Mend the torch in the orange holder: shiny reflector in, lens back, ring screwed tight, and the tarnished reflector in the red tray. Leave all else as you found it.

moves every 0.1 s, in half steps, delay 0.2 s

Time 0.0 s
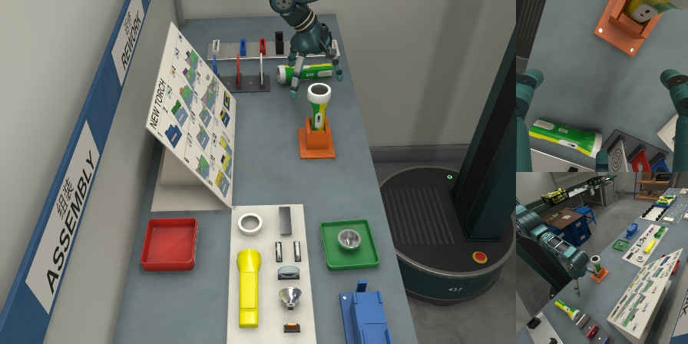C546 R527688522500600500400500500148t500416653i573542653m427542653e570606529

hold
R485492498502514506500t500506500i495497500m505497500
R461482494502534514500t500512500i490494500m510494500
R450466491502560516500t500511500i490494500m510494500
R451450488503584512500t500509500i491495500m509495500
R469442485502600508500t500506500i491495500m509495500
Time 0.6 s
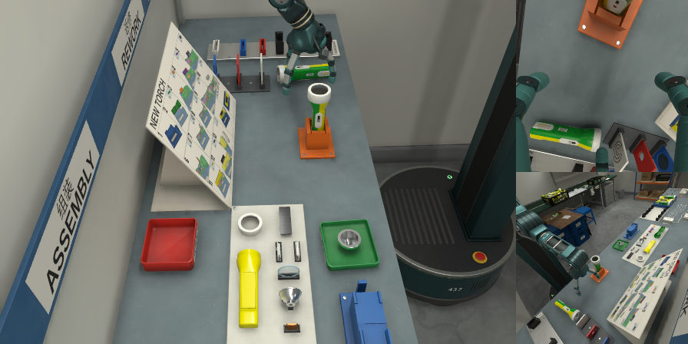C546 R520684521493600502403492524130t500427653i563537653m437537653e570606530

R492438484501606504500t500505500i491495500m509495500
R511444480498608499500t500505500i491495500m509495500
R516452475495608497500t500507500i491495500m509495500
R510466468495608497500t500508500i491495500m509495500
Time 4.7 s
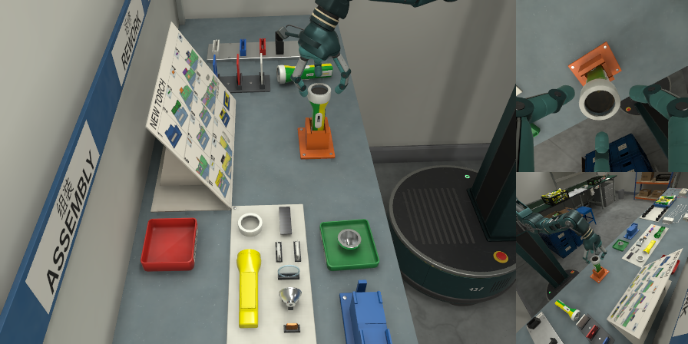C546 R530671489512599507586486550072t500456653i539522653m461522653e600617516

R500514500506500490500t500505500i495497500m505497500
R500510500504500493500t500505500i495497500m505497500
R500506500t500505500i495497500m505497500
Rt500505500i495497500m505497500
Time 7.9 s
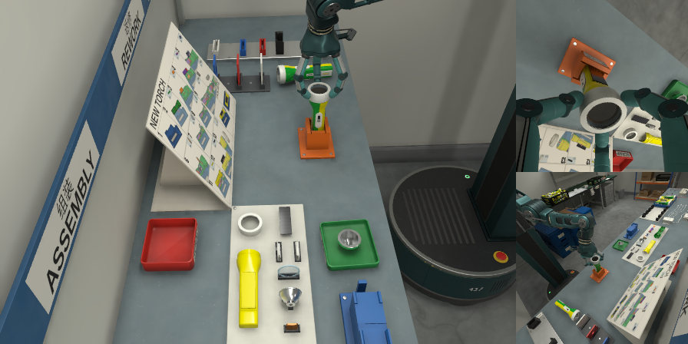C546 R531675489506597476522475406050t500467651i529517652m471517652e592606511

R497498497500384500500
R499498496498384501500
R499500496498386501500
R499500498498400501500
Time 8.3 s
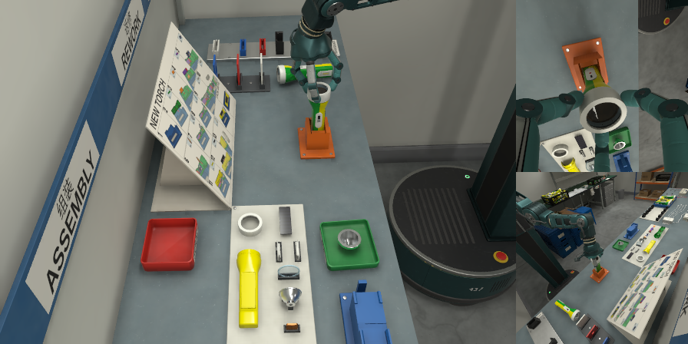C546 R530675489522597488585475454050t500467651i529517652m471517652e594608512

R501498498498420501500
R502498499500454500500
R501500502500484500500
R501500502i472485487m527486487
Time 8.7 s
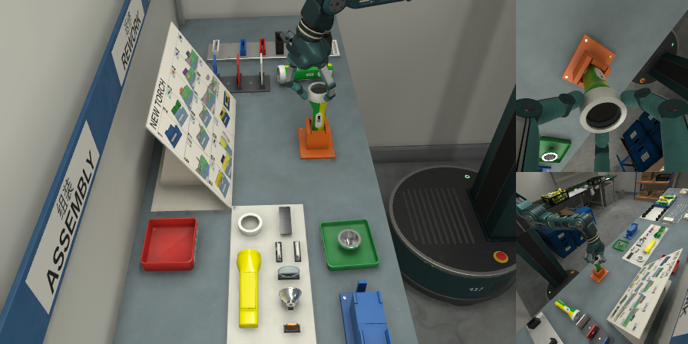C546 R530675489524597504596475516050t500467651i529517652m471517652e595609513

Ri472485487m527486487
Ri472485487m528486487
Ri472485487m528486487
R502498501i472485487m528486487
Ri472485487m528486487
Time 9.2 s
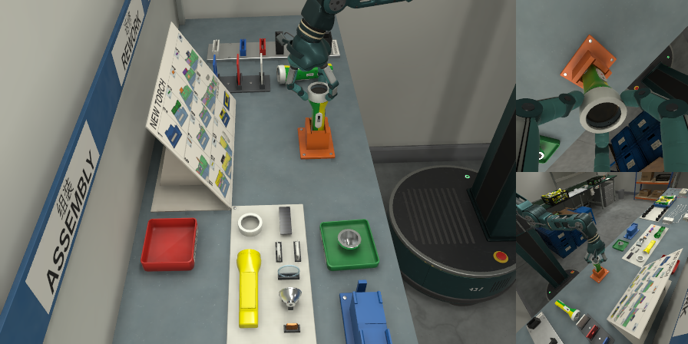C546 R530675489524597505595475519050t500467651i529517652m471517652e595610513

Ri472485487m528486487
Ri472485487m528486487
Ri472485487m528486487
Rt500520493i472485487m528486487
Rt500510497i485492495m515492495
Rt500500499i499500500m501500500
Rt500499500i501500500m499500500
Rt500499500i501501500m499501500
R501498502500518500500t500499500i501501500m499501500
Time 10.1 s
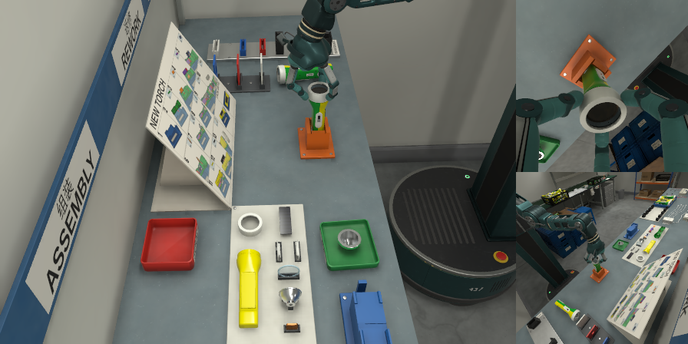C546 R530675489524597505595475518054t500465651i531518652m469518652e595610513

R501500502500548500500t500498500i502501500m498501500
R501500504499580498500t500494501i505503500m495503500
R501500504499604498500i504502500
R501500504500618500500
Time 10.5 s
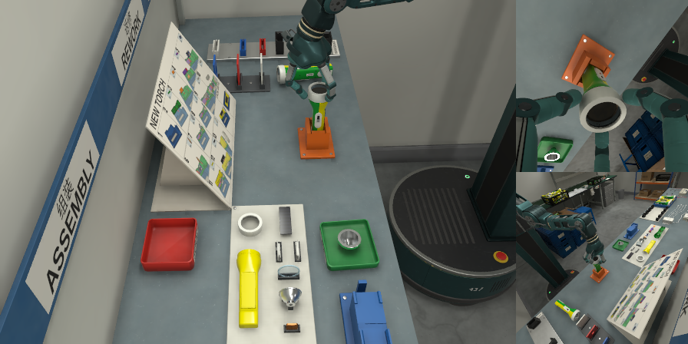C546 R531675489525597496596475488060t500462652i533519653m467519653e595609513

R503500503502622499500t500499500
R502498501502622499500
R502498499500622500500
R504500501500622500500
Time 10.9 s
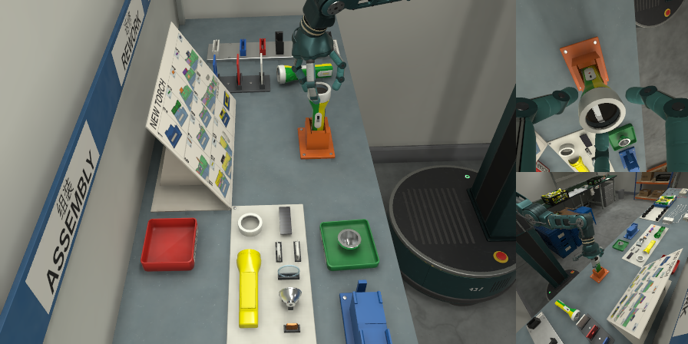C546 R531675489514597478552474418066t500459653i536521653m464521652e593607511

R504500501500622500500
R502500499500622500500
R502500499499620498500
R502500499499622498500
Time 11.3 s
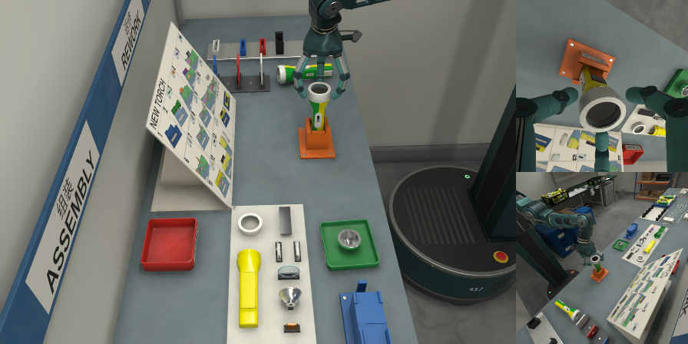C546 R531675489491597476469474409066t500459653i536521653m464521652e591604511

R501498498500622500500
R501500498500622500500
R501500498499622498500
R499498498499622498500
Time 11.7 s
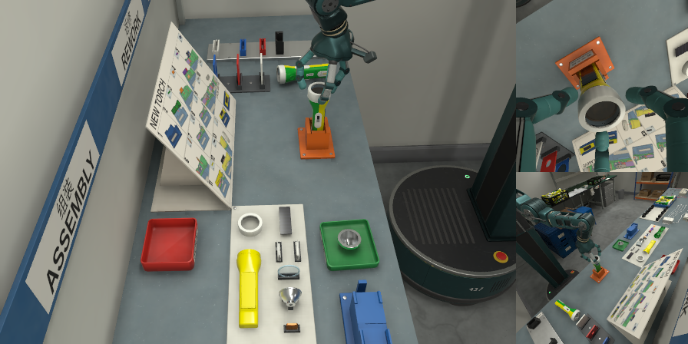C546 R531675489476597491409474467066t500459653i536521653m464521652e590602511

R499498498499622498500
R499500498500622500500
R498500499500622500500
R498502499500622500500
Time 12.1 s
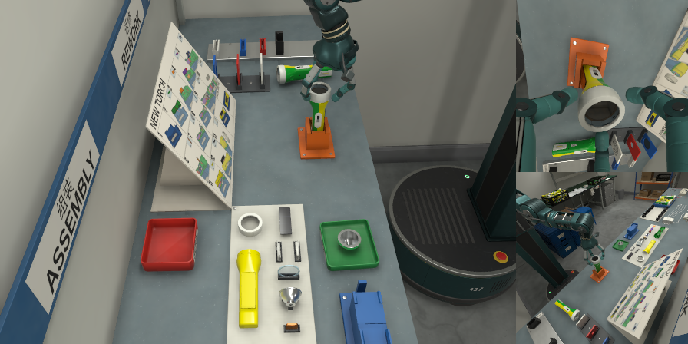C546 R531674489478597513417475550066t500459653i536521653m464521652e590603512

R498500499500622500500
R498500501500622500500
R498500501498622501500
R496500501498622501500
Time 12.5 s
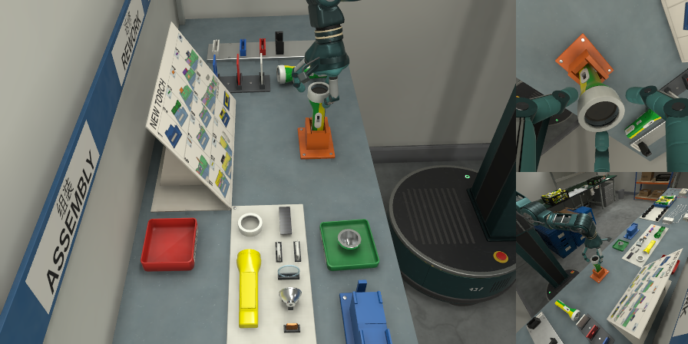C546 R531675489497597525487474596066t500459653i536521653m464521652e592606513

R497500503500622500500
R496500501500614500500
R498500501501596502500
R500500500500566500500
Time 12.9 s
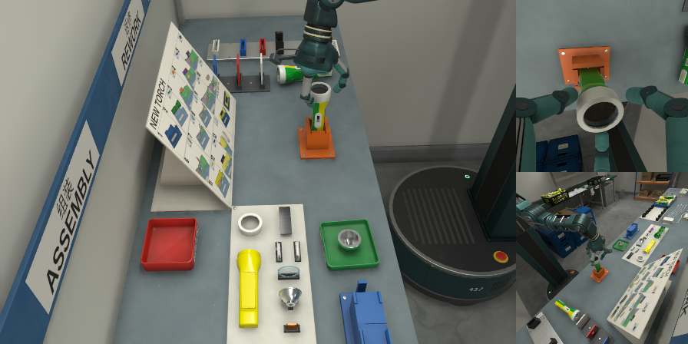C546 R530675489517597518565475572066t500459653i536521653m464521652e594609514

R502500499500532500500
hold
hold
hold
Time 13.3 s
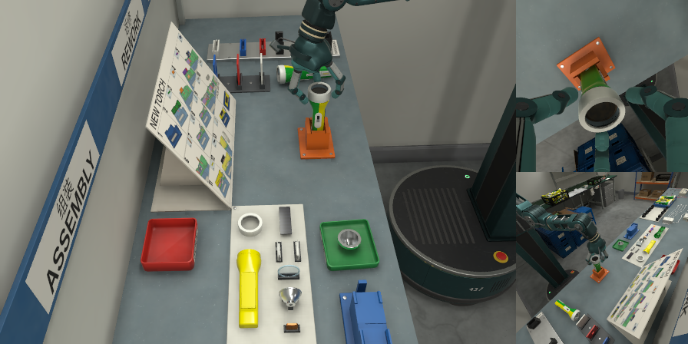C546 R530675489522597512584475548066t500459653i536521653m464521652e595610513

Rt500505500i496497500m504497500
hold
Rt500505500i496497500m504497500
R500500500500494500500t500505500i496497500m504497500
R502500499500466500500t500505500i496497500m504497500
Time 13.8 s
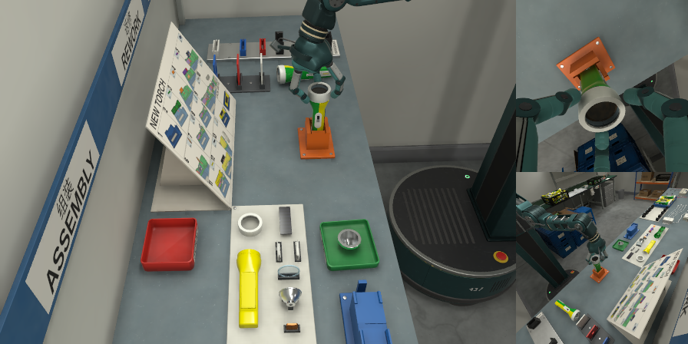C546 R530675489522597512584475549058t500463653i532519653m467519653e595610513

R502500499500434500500t500501500i496497500m501500500
R504500499500406500500t500503499i496498499m504498499
R504500499500388500500t500508498i491495497m510494497
R504500499500380500500t500513496i486492495m515491495
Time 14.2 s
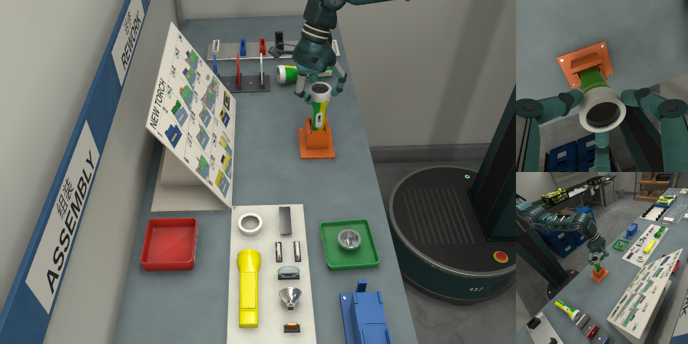C546 R531674489514597521556475579054t500465653i530517653m468518653e594610514

R504500501500378500500i486492495
R502500501500378500500
R503500503500378500500
R503500503500378500500
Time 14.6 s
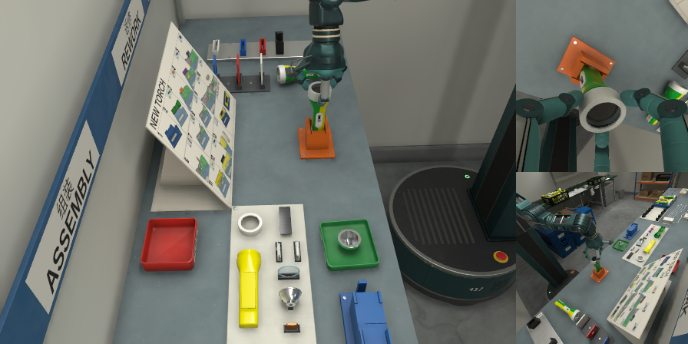C546 R531674489493597524475475593052t500466652i529517652m470518652e593607513

R501500504502378499500
R501500504502378499500
R501500504502378499500
R499500504500378500500
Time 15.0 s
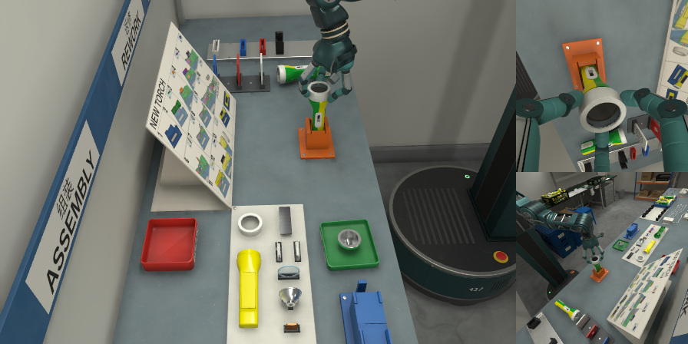C546 R531674489476597510411474538052t500466652i529517652m470518652e590604512

R499500504500376500500
R499500504502378499500
R497500503502378499500
R496500501500378500500
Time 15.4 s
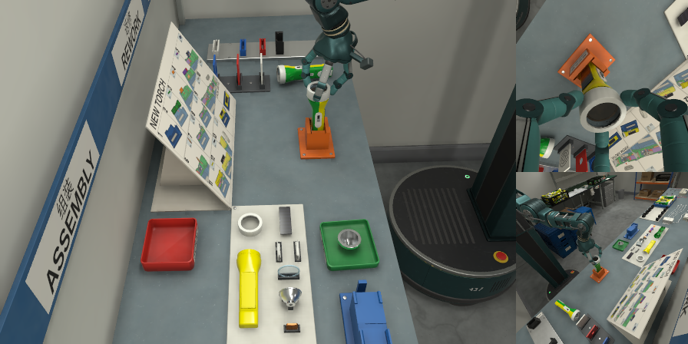C546 R531674490478597488414474455051t500466652i529517652m470518652e590602511

R496500501500378500500
R496500501501378502500
R496500499501376502500
R497500497501378502500
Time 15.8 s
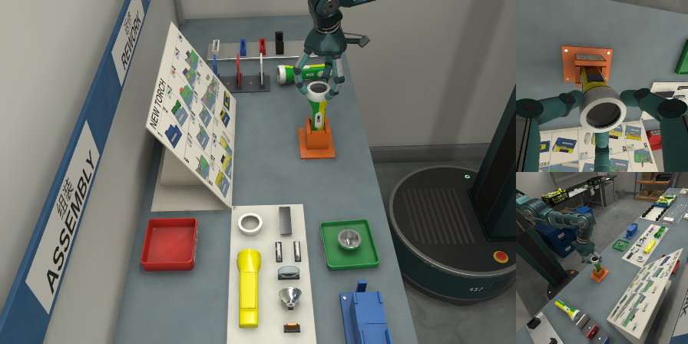C546 R531674490495597475481474405051t500466652i529517652m470518652e591604511

R497500497501378502500
R497500497500378500500
R497500497500378500500
R499500496501378502500
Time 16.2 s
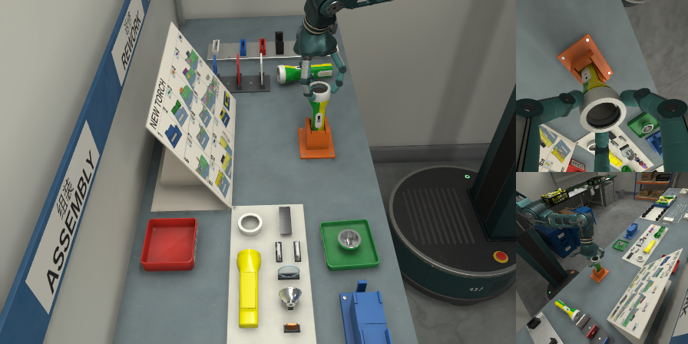C546 R530674489517597480562474426051t500466652i529517652m470518652e593607511

R499500496501382502500
R499500498500396500500
R499500498498414501500
R500500500498450501500
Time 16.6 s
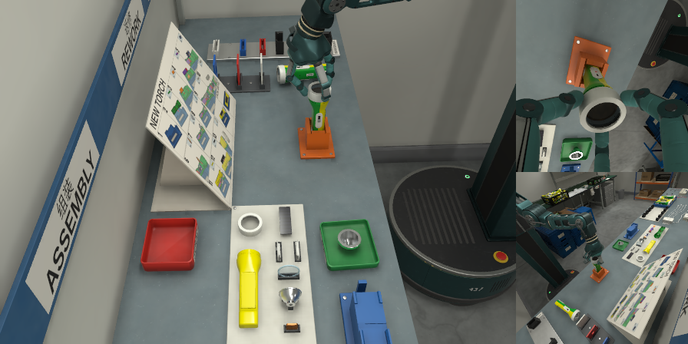C546 R530674489525597500597475497051t500466652i529517652m470517652e594609512

hold
R501500502500498500500
hold
Rt500508498i490494497m511493497
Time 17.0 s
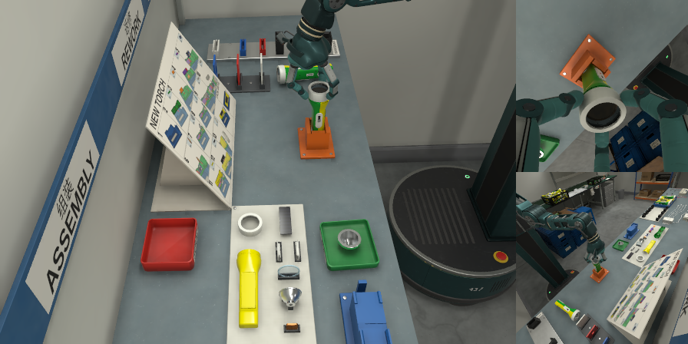C546 R530674489524597505595475519051t500466652i529517652m470518652e595610513

Rt500503499i496498499m504498499
Rt500499500i501500500m499500500
Rt500499500i501501500m499501500
R500500500500506500500t500498500i501501500m499501500
R501500502501532502500t500498500i502501500m498501500
R503500503502562506500t500495500i505503500m495503500
R505500503504590514500t500495500i505503500m496502500
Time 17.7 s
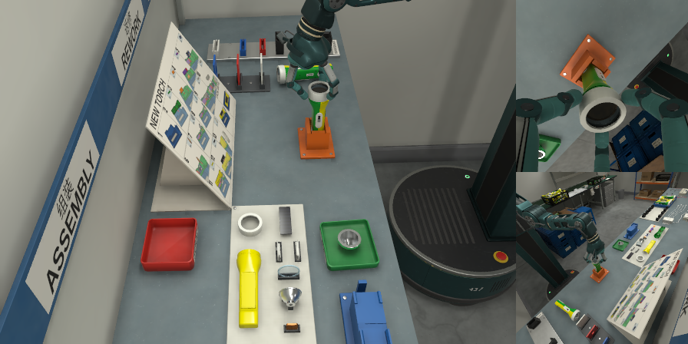C546 R530674489524597502596476510057t500463652i531518653m467519653e595610513

R504498501505608519500
R504498499510616520500
R503498497515616519500
R501500496516602514500
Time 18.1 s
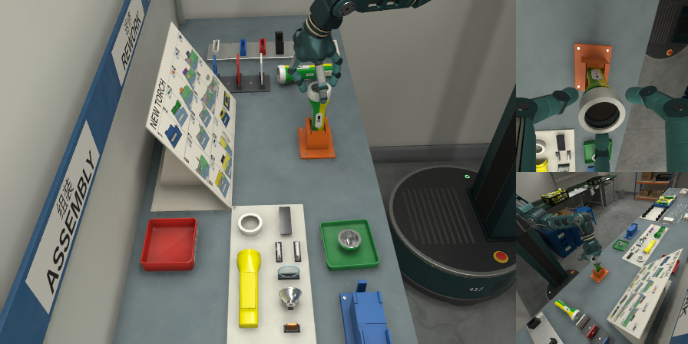C546 R531674490510599492580487441066t500459653i536521653m464521653e599614510

R499500496515580509500
R498498499509548504500
hold
hold
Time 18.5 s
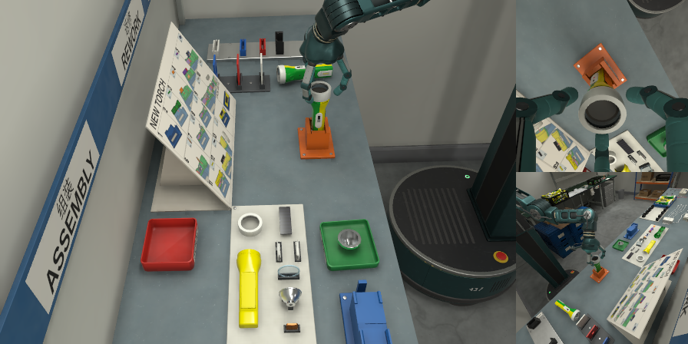C546 R531674489500600500534500406067t500458653i536521653m464521653e594603503

R502500499500500500500
hold
hold
hold
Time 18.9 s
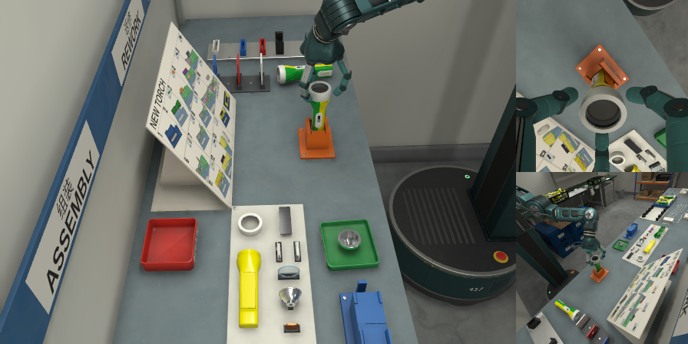C546 R531674489500600500532500405067t500458653i536521653m464521653e594602502

hold
hold
R498500501
hold
hold
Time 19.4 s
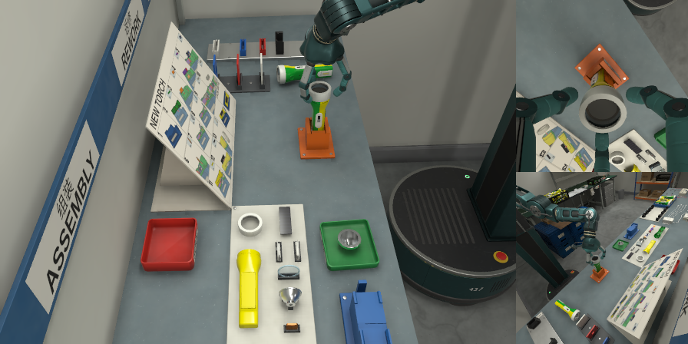C546 R531674489500600500532500405067t500458653i536521653m464521653e593602502

hold
Rt500505500i495497500m505497500
hold
Rt500505500
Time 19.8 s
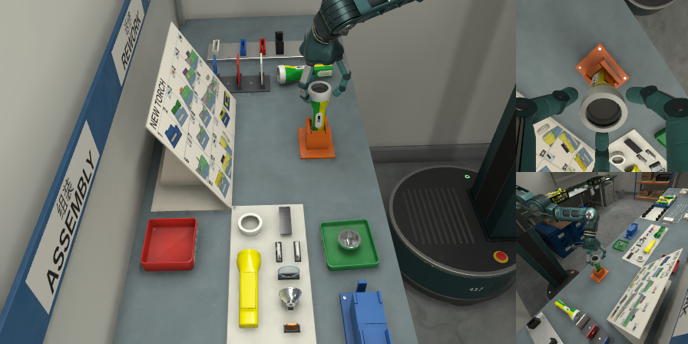C546 R530674489500600500532500405065t500459653i535520653m465520653e593601502

R500500500500494500500t500505500i495497500m505497500
R499500498500468500500t500505500i495497500m505497500
R502500499500440500500t500502500i498499500m505497500
R502500501500412500500t500503499i496498499m503498499
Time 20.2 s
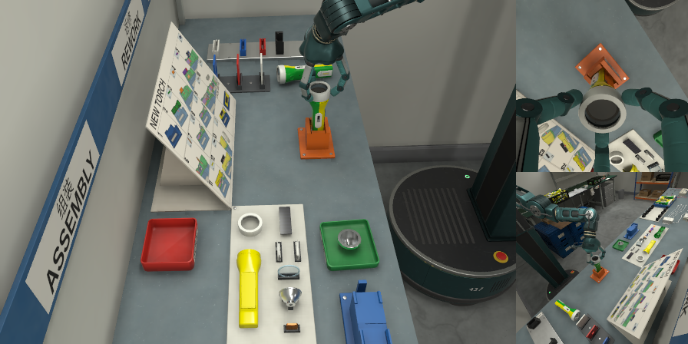C546 R530674489500600500541500409053t500465653i531518653m470517653e595605503

R502500501500394500500t500506498i491495497m507496497
R501500502500386500500t500510497i487492495m511493495
R501500502500386500500
R498500501501400502500i488493496
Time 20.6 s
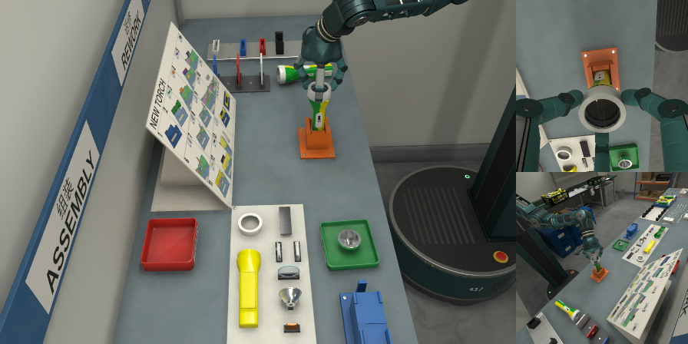C546 R531674489501600500591499458051t500466652i530517653m471517652e605620511

R499498502499420502500i489493496
R499492502500452500500
R500484500500480500500
R500474500500494500500
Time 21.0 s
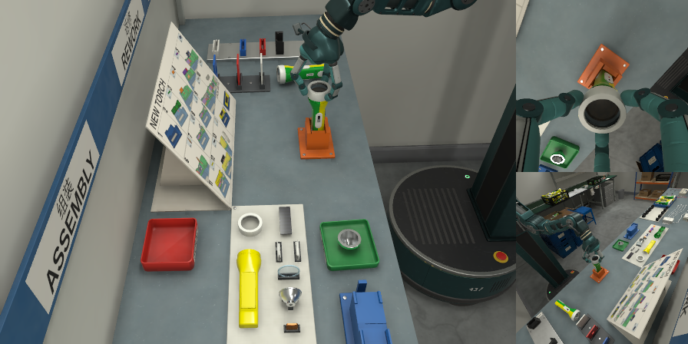C546 R530673489500600500599500515051t500466652i530517652m471517652e609624516

R501468502
R501468502499498498500
R500474500499496498500
R500484500
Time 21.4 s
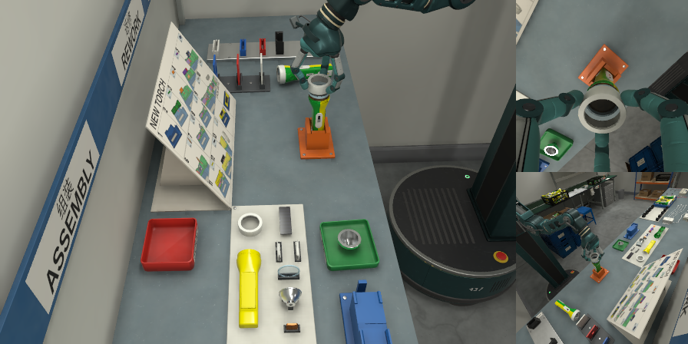C546 R531667489500600500598500518051t500466652i530517652m471517652e608624516

hold
hold
hold
R512500513500504500500
R525500533500508500500
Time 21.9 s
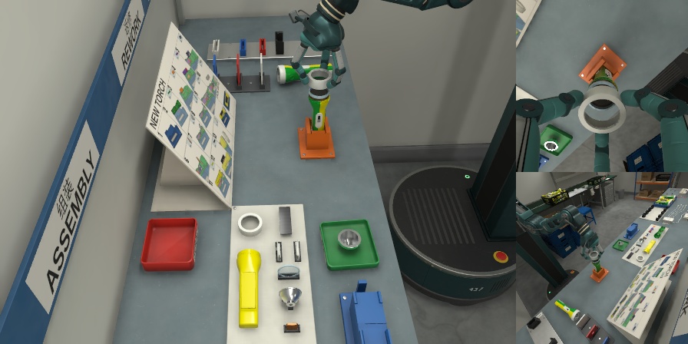C546 R531665489500600500598500520051t500466652i530517652m471517652e607623516

R544502555500514500500
R556500570500518500500
R559500573500518500500
R553504567502518499500
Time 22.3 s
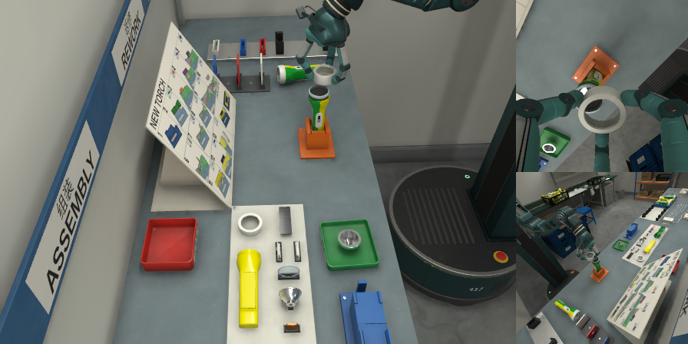C546 R537665497500600500599500512051t500466652i530517652m471517652e615630522

R543522553502514499500
R534544543501512498500
R528574534499510498500
R522596527500506500500i489492496m510494497
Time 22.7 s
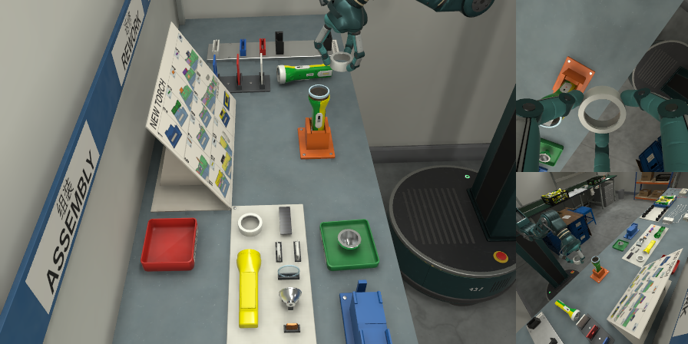C546 R548668510500600500600500501051t500466652i530517652m471517652e625636528

R516608521502504499500i489492496
R509610512500504500500i489492496
R506610507i489492496
R505608505i489492496
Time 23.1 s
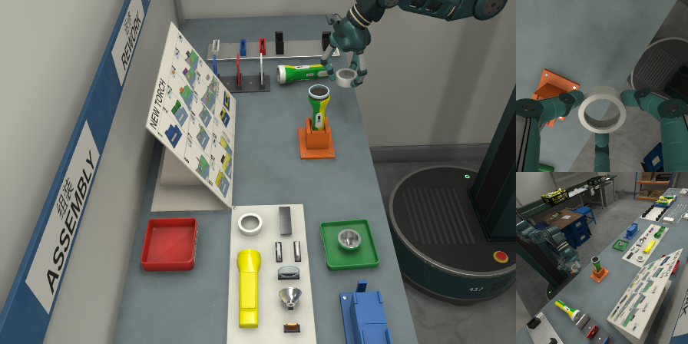C546 R552688516501600500600499496051t500466652i529517652m471517652e633639531

R502588501501500502500i489492496
R500570500i489492496m510493497
R500546500i489492496
R500528500i490492496
